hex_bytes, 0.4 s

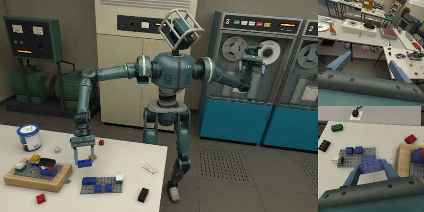R -311 716 791, 19 78 -60, -96 0 -29, 62. L 537 305 1127, -26 43 -86, -96 -3 28, 110. Base. Camera 818, 3 44 90, 100 -7 0

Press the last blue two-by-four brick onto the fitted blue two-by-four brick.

871749A7B6D97FF985863800800800800800800000800800800
